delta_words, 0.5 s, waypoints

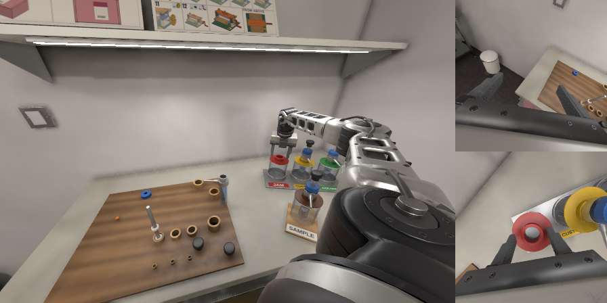R 257 371 647, 6 98 21, 96 0 -29, 63. L -470 201 2, -49 54 68, 81 -1 59, 110. Base. Head -48 29. Camera 1369, 0 48 88, 100 0 0

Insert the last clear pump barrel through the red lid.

R left 159 up 50 near 111 tipaway 8 cw 17 tipright 6 close 11 L right 0 B500500500
